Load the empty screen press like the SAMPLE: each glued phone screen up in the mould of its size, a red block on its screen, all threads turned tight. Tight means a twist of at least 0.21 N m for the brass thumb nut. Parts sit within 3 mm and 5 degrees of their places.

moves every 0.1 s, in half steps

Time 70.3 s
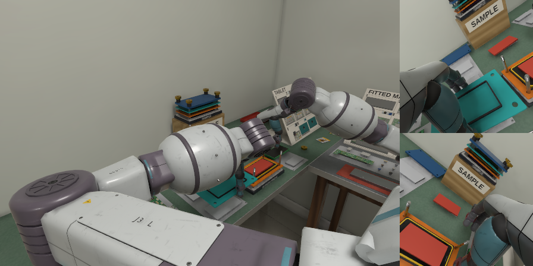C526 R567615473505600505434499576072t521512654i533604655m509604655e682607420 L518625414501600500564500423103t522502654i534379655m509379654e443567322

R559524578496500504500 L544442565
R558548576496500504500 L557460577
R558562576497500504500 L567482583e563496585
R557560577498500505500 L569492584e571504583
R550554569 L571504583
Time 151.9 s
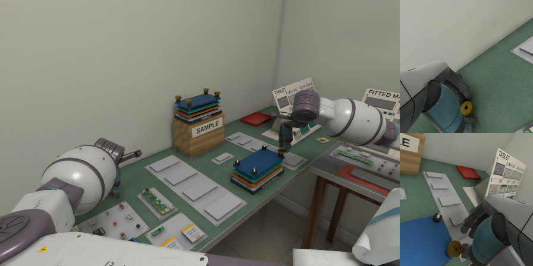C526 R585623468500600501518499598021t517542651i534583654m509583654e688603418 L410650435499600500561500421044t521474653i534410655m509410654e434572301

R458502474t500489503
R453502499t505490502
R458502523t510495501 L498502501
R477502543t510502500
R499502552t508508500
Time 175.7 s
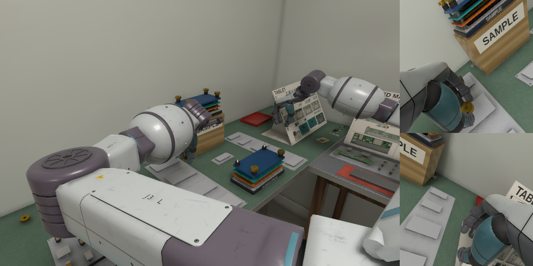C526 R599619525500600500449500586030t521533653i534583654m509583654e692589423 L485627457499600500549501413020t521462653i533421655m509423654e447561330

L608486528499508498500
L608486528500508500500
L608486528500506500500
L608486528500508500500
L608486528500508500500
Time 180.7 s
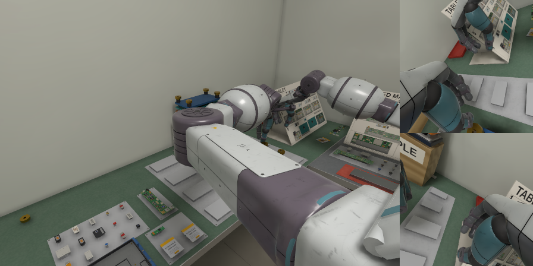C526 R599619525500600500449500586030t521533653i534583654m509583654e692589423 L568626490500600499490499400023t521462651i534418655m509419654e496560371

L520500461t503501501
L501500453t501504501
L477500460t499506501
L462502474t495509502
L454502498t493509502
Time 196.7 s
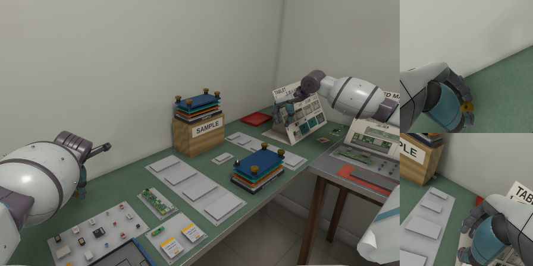C526 R599619525500600500449500586030t521533653i534583654m509583654e692589423 L393634413499600501577501436019t522461652i534422654m509421653e428563282

Re504494500 L610484527499504498500e502488517
L611484529499506498500e504492521
L611486529499506498500e505496529
L610486527499504498500
L609486525499504498500
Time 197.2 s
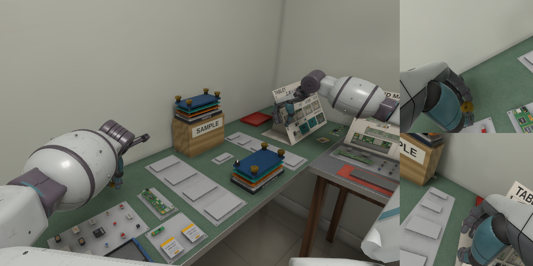C526 R599619524500600500449500586030t521533653i534583654m509583654e692588423 L422630421500600501575501433019t522461652i534422654m509421653e429561287

L608484528499506498500
L608484528499506498500
L610486527499504498500
L609486525500504500500
L610486527500506500500
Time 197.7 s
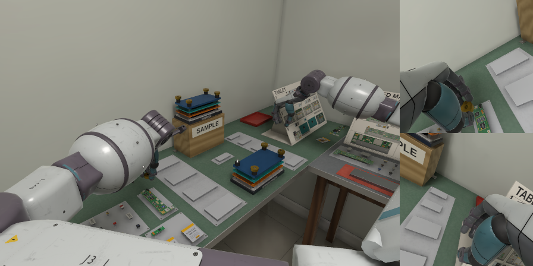C526 R599619525500600500449500586030t521533653i534583654m509583654e692588423 L451626428500600501572501430019t522461652i534422654m509421653e432561299

L607486526500506500500
L607486526499506498500
L610486527
L610486527500504500500e531490570
L610486527498506501500
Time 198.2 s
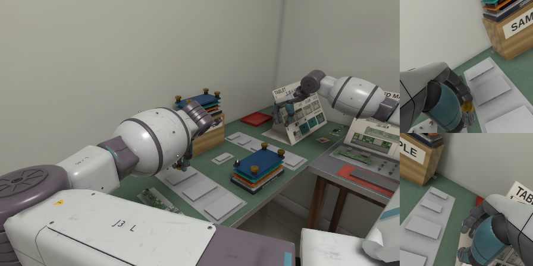C526 R599619524500600500449500586030t521533653i534583654m509583654e692588423 L477622434501600501569500428019t522461652i534422654m509421653e438560315

L609486525498506501500
L609486525499506498500
L609486525500506500500
L610488527500506500500
L608492528500506500500
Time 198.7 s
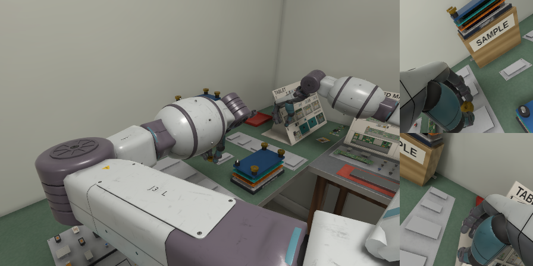C526 R599619524500600500449500586030t521533653i534583654m509583654e692588423 L506619441500600501565500424019t522461652i534422654m509421653e449559334

L598498525
L581502519500504500500
L556506512
L533506508502504499500
L515504504
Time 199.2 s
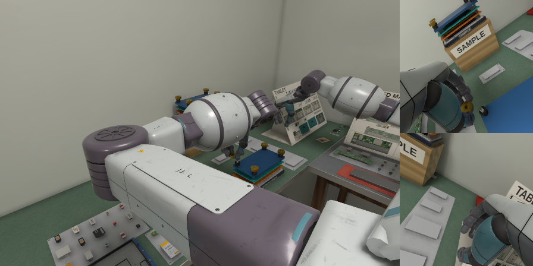C526 R599619525500600500449500586030t521533653i534583654m509583654e692588423 L528619446500600501562501421019t522461652i534422654m509421653e459559345

hold
hold
hold
L506504504
L513506507503498501500t501487497m499508497
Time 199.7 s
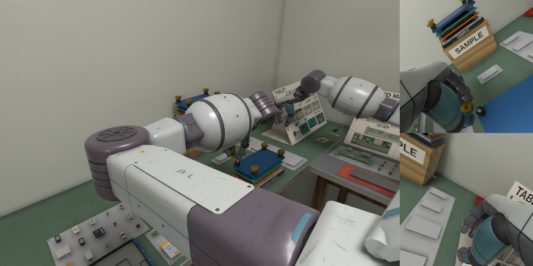C526 R599619524500600500449500586030t521533653i534583654m509583654e692588423 L529619447500600501562501421019t522461652i534422654m509421653e460560346

L518510509504498500500
L520512508504500500500
L512514505
L504514503
L500512500
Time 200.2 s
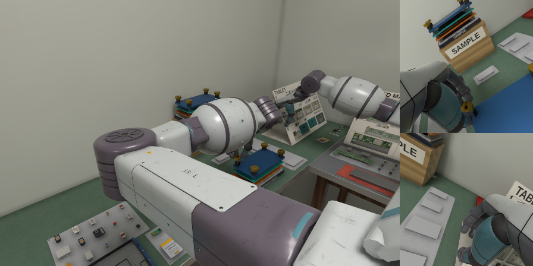C526 R599619525500600500449500586030t521533653i534583654m509583654e692588423 L532623449500600504562503422019t521462653i534422654m508422653e462562348

L500510500501502502500
L500508500501516502500
L499506498500530500500
L496504497502536499500
L497502499502538499500
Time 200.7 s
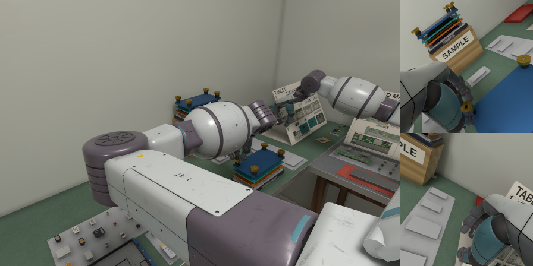C526 R599619525500600500449500586030t521533653i534583654m509583654e692588423 L532625448500600504544504410019t522461653i534422654m508422653e459562344

L497502499500538500500
L498502501499536498500
L497502499501524497500
hold
L500502500
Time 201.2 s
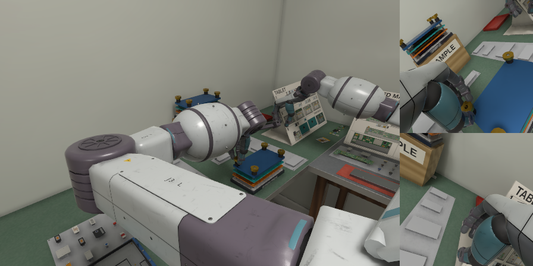C526 R599619524500600500449500586030t521533653i534583654m509583654e692588423 L532625448502600504525504403018t522461653i534422654m508423653e454561339

hold
Lt499490497i499506498m500505498
L498502501496500502500t500497499i500502499m500502499
L499504503495500503500t500501500i500499500m500499500
L500504504495500503500
L500504504494500501500i500499500m500499500
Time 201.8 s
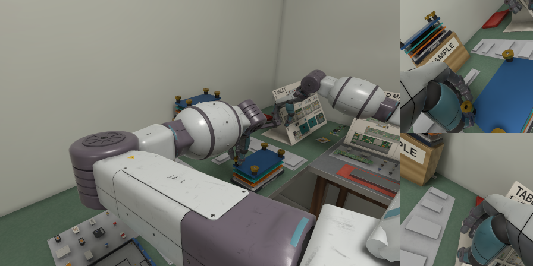C526 R599619524500600500449500586030t521533653i534583654m509583654e692588423 L532625449500600501525501403022t522464653i534421654m508422653e455560341

L498502510t500501500i500499500m500499500
L494500514t500502500i500497500m500497500
L478500518m500498500
L463500521
L463502534t499493498
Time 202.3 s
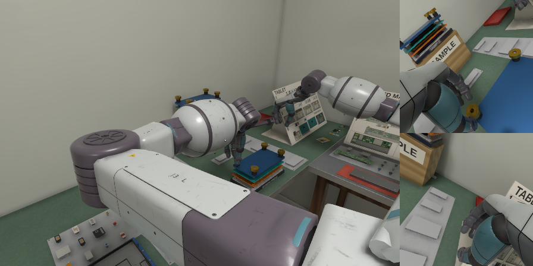C526 R599619524500600500449500586030t521533653i534583654m509583654e692588423 L528625451500600499525499403035t522474654i534418654m508419653e456559341

L479502547t500489498
L505500549t503488498
L527500540t505490498
L545498518t505495499
L546498493t502501500
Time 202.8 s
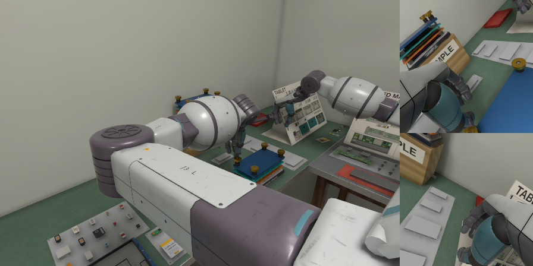C526 R599619525500600500449500586030t521533653i534583654m509583654e692588423 L530626461501600499525499403022t523461651i534418654m508419653e461560347

L532498470t499505501m500499500e499508498
L514500457t498506502m501498501
L491502455t497506502i500499500
L472504463t495509502
L455504482t493508501
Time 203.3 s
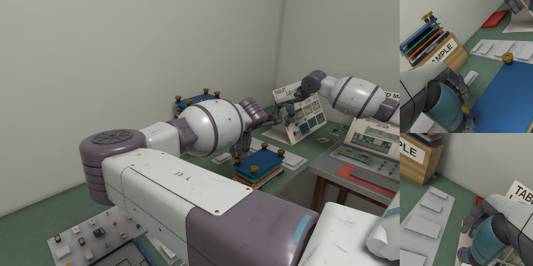C526 R600619524500600500449500586030t521533653i534583654m509583654e692588423 L533626451501600500525500403032t527470654i534417654m509417654e458561343

L449502506t490503500
L459502530t491498499
L479502547t495493499
L506502548t499493499
L526500538t503494499
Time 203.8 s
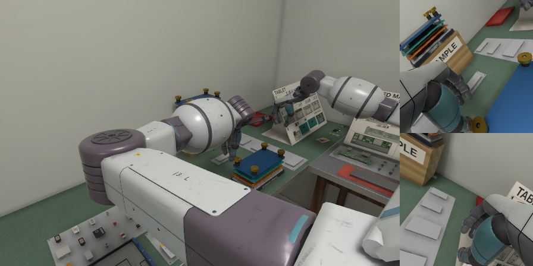C526 R599619525500600500449500586030t521533653i534583654m509583654e692588423 L526626459501600499525499403032t515469653i534417654m509417654e458560344

L539498516t505496500
L543500492t507499500
L536502469t507502501
L519502454t506506502
L495504451t503510503
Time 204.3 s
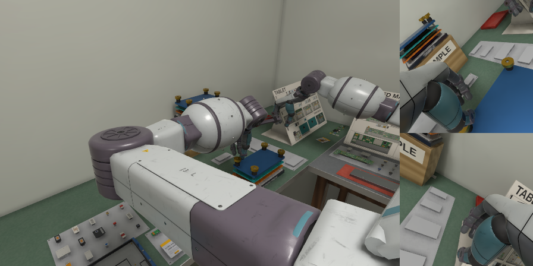C526 R600619525500600500449500586030t521533653i534583654m509583654e692588423 L535626455501600500524499403021t527459652i534417654m509417654e461560347

L472504458t498512503
L456504480t495511502
L451502505t491506500
L460502531t491500499
L479500547t493494498
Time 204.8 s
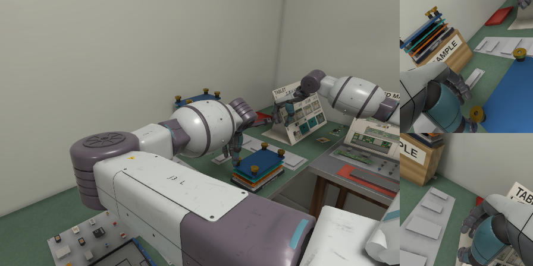C526 R599619524500600500449500586030t521533653i534583654m509583654e692588423 L526626455501600499525499403039t518477654i534417654m509417654e456560341

L504500547t498491498
L526500538t502490499
L540500518t505492500
L546500494t508496500
L538502469t508501501
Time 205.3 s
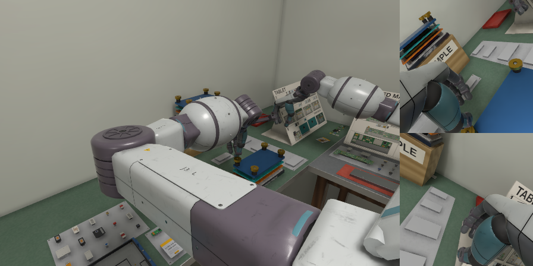C526 R599619525500600500449500586030t521533653i534583654m509583654e692588423 L532626461501600499524499403023t518460651i534417654m509417654e462560347

L521502453t506505502
L495504451t503508502
L472504458t499510502
L455502482t496509501
L449502506t492506501
